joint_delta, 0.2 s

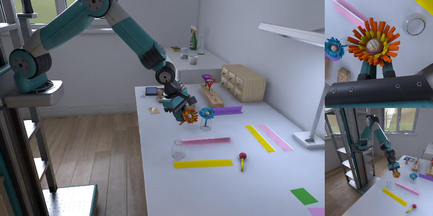R joints 16 48 96 -7 17 38, 776 -227 127, 35 2 -94, -73 -62 -28, 15. Torso joints 668. Camera 587 -1031 543, 13 90 -42, 99 -14 0

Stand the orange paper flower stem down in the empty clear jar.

R503470559582406384498
